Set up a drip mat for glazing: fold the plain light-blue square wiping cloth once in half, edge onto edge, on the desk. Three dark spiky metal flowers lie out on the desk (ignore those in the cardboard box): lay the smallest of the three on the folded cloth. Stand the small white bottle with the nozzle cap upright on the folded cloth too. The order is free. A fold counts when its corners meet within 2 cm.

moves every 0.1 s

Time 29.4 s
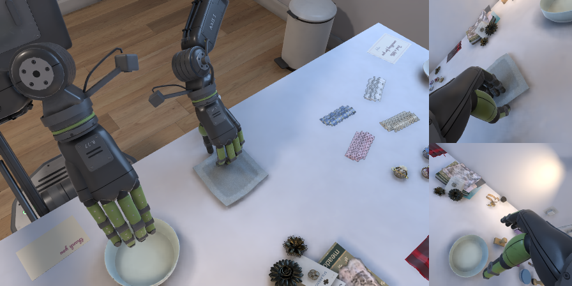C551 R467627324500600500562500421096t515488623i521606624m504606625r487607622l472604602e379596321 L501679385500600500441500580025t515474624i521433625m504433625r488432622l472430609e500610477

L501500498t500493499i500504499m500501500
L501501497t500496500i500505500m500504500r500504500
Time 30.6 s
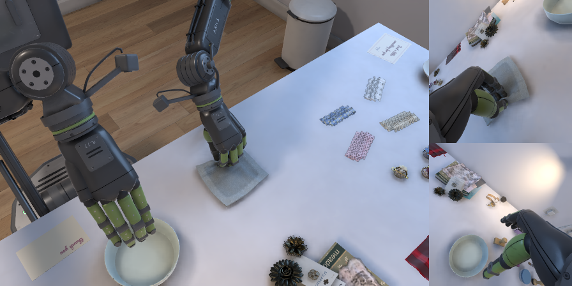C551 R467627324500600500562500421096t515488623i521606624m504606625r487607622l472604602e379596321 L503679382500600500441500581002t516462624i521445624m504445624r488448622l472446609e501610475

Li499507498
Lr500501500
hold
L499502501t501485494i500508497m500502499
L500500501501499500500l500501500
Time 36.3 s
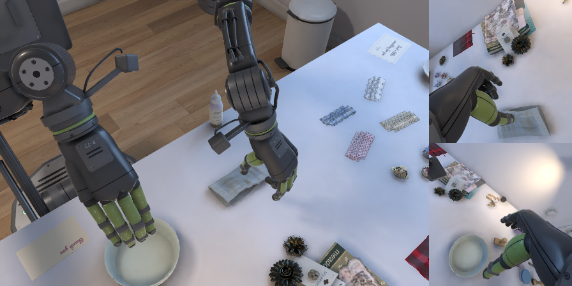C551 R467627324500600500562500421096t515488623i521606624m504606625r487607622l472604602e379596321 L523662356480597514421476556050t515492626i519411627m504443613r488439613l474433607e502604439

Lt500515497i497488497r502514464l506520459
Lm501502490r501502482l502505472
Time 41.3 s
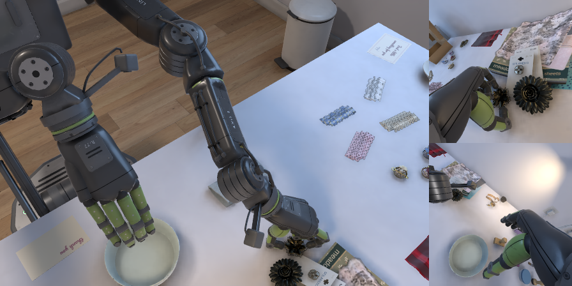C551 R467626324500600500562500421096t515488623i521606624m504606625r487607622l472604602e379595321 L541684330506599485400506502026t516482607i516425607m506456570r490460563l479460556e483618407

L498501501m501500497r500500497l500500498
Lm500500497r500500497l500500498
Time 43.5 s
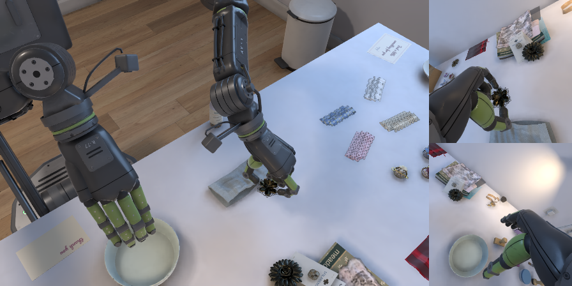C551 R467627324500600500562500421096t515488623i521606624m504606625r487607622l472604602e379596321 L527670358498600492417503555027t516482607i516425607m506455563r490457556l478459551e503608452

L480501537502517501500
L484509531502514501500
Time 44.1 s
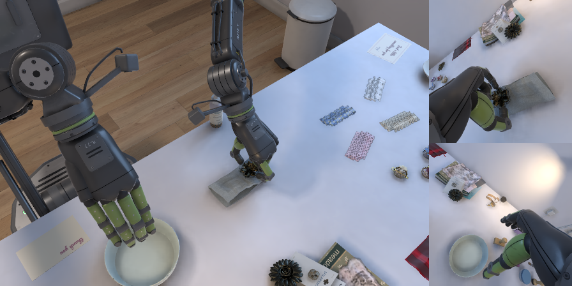C551 R467627324500600500562500421096t515488623i521606624m504606625r487607622l472604602e379596321 L520678373495600495430500572027t516482607i516425607m506455563r490457556l478459551e503609466

L499511500
hold
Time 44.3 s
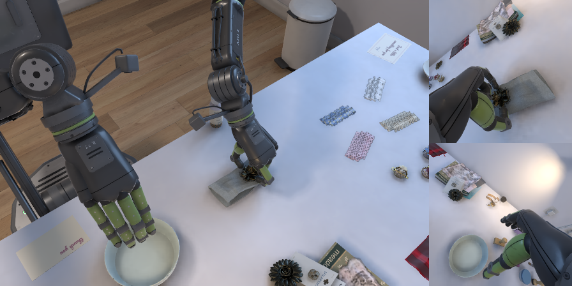C551 R467627324500600500562500421096t515488623i521606624m504606625r487607622l472604602e379596321 L520681372495600495430500572027t516482607i516425607m506455563r490457556l478459551e502611465

L499500501
hold
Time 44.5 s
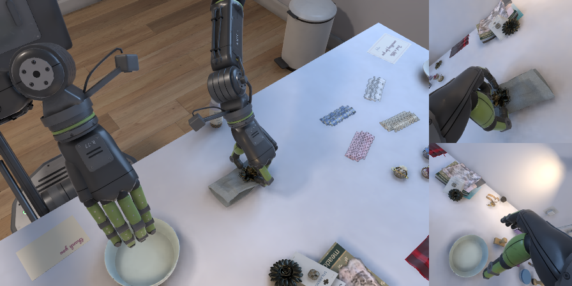C551 R467627324500600500562500421096t515488623i521606624m504606625r487607622l472604602e379596321 L520682373495600495430500572027t516482607i516425607m506455563r490457556l478459551e502611466

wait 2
Lt500497500i500503500m500501503r500502502l500500501
Lt500501501i500498501m500502507r500502504l501501503
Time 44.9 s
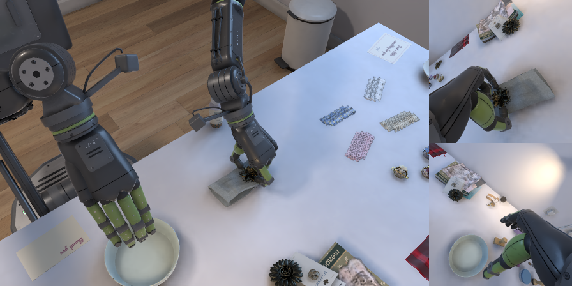C551 R467627324500600500562500421096t515488623i521606624m504606625r487607622l472604602e379596321 L520682373495600495430500572027t516482607i516425607m506455563r490457556l478459551e502611466

Lt499504501i499496501m500500508r500502509l500502505
Li499496501m500501508
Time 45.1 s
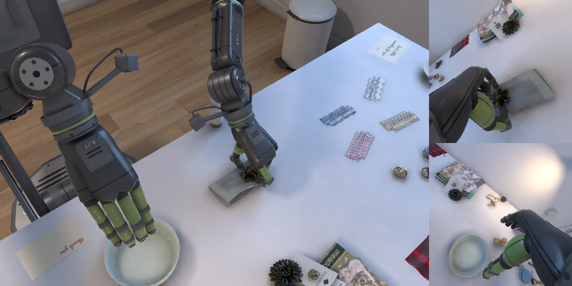C551 R467627324500600500562500421096t515488623i521606624m504606625r487607622l472604602e379596321 L520682373495600495430500572029t516483608i516423608m506456569r490459560l479460554e502611466

Lt499504501i499497501
Lt500501501i500499501m500501503r500500502l501500502
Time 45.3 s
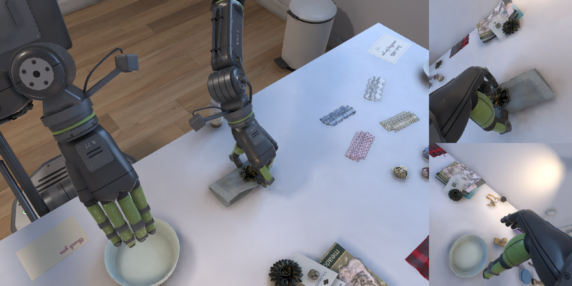C551 R467627324500600500562500421096t515488623i521606624m504606625r487607622l472604602e379596321 L520682373495600495430500572032t515486608i516421609m506457573r490459565l478461556e502611466

hold
L499497500t500500501i500499502
L499492500i500499501l500500502
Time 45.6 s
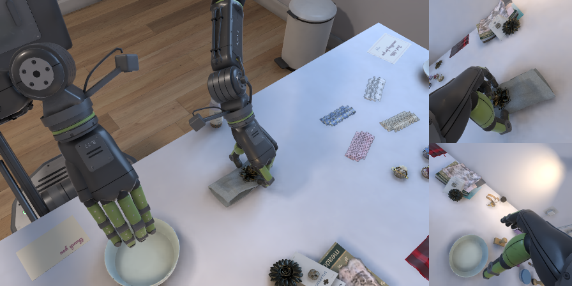C551 R467627324500600500562500421096t515488623i521606624m504606625r487607622l472604602e379596321 L520682373495600495430500572033t515486609i516420610m506457574r490460566l479461558e502611466

L499483500t500502502i500498502
L497472502
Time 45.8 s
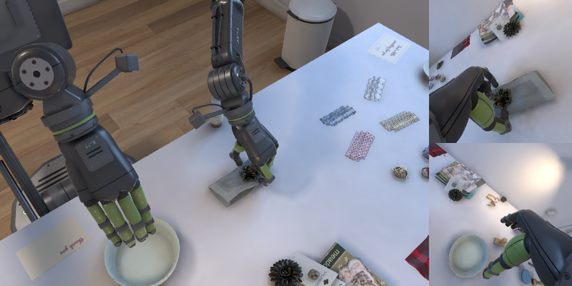C551 R467627324500600500562500421096t515488623i521606624m504606625r487607622l472604602e379596321 L520679373495600495430500572034t515487610i516419611m506457574r490460566l479461559e503610466

L496464506t500502504i500498504e500485512
L493462513e499483516
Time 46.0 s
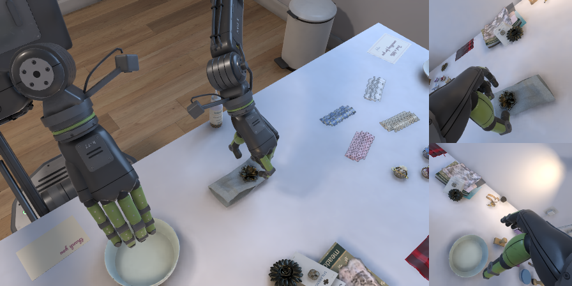C551 R467627324500600500562500421096t515488623i521606624m504606625r487607622l472604602e379595321 L519671374495600495430500572036t515488611i516418612m506457574r490460566l479461559e503607469

L492466516t500503504i500498504
L493476514t500502502
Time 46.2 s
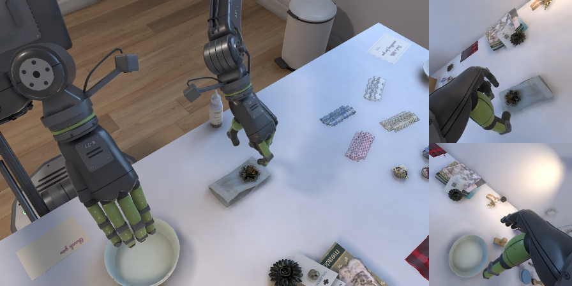C551 R467627324500600500562500421096t515488623i521606624m504606625r487607622l472604602e379596321 L518664377495600495430500572037t515489614i515417615m506457574r490460566l479461559e502604473

L496485508
L497494503
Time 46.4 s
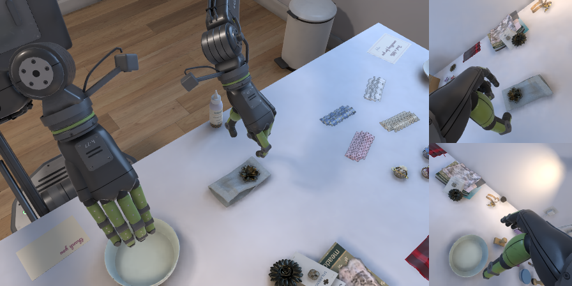C551 R467626324500600500562500421096t515488623i521606624m504606625r487607622l472604602e379596321 L517661379495600495430500572039t515491615i515416616m506457574r490460566l479461559e502603475

hold
hold
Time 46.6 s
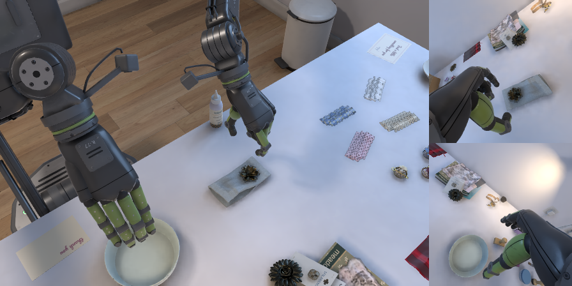C551 R467627324500600500562500421096t515488623i521606624m504606625r487607622l472604602e379596321 L517661379495600495430500572039t515491615i515416616m506457574r490460566l479461559e502602475

hold
Lt500500501i500499501
Lt500503503i500496504m499500507r500501502
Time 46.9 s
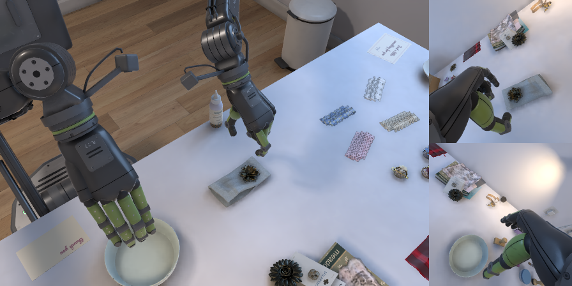C551 R467627324500600500562500421096t515488623i521606624m504606625r487607622l472604602e379596321 L517661379495600495430500572040t515491616i515415617m506457574r490460566l479461559e502602475

L499498500t503510507i502488508m498492527r499501519l501503508
Lt498516507i504483507m498467545r498488543l500497531
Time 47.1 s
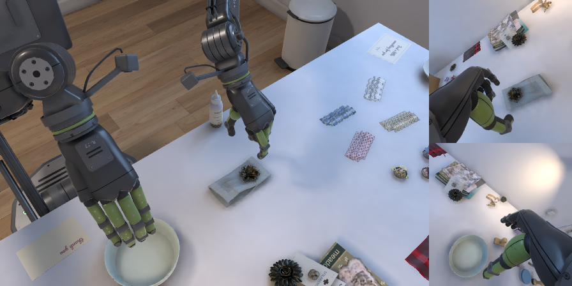C551 R467627324500600500562500421096t515488623i521606624m504606625r487607622l472604602e379596321 L517660379495600495430500572052t517497620i516406623m506455592r490462577l479463564e502602475

Lt496517504i505487504m498444542r496451553l496470547
Lt501511502i504495501m498450523r498439536l492441536
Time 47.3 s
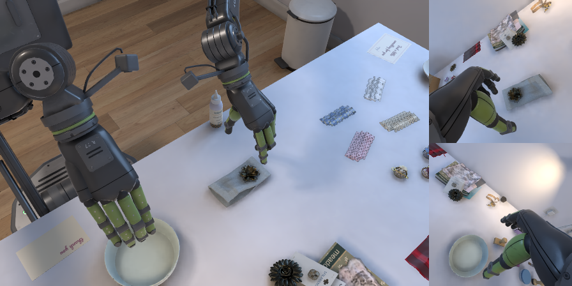C551 R467627324500600500562500421096t515488623i521606624m504606625r487607622l472604602e379596321 L517660379495600495430500572078t514506623i519398625m503428620r488448610l479458591e502602475

Lt503506500i502497499m501468505l493441512
Lt502502500i501497499m501486500r501478499l497466497
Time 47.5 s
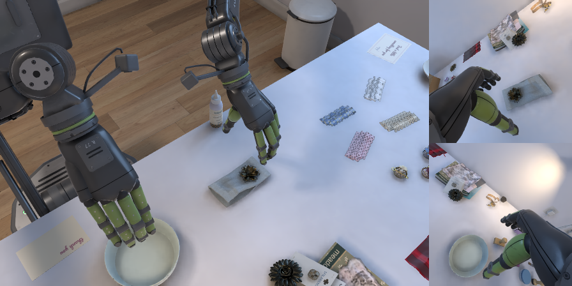C551 R467627324500600500562500421096t515488623i521606624m504606625r487607622l472604602e379596321 L517660379495600495430500572096t517512623i521396625m504399625r487403623l472405606e502602475

Lm501493500r500488498l500487495
L498498501500501500500t498497501i500502501m501500500r500495499l501498499
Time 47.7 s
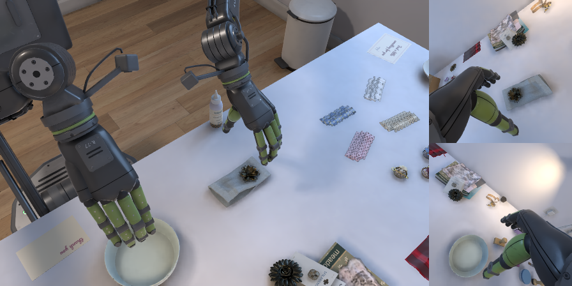C551 R467627324500600500562500421096t515488623i521606624m504606625r487607622l472604602e379596321 L517660379495600495430500572096t516512623i521394624m504394626r487396622l472399604e502602475

L497495503500502500500t499497501m500502500
L495490507500504499500t499496501i500506501m500504500r500504500l500501501
